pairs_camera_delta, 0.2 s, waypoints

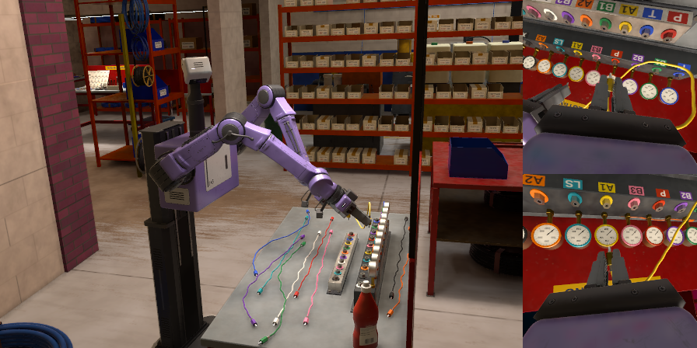R 353 156 1767, 77 62 14, 1 -23 97, 13. L 309 143 1924, 68 69 -24, 47 -17 87, 13. Base. Camera 859, -5 -96 -29

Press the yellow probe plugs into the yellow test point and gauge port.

R: position x=+1 y=+18 z=+5 rotation rx=+1.4 ry=+1.8 rz=-1.3 grip=-13 | L: position x=+1 y=+19 z=+7 rotation rx=+4.3 ry=+3.6 rz=-0.5 grip=-13 | base forward=+0 left=+0 turn_left=+0.0
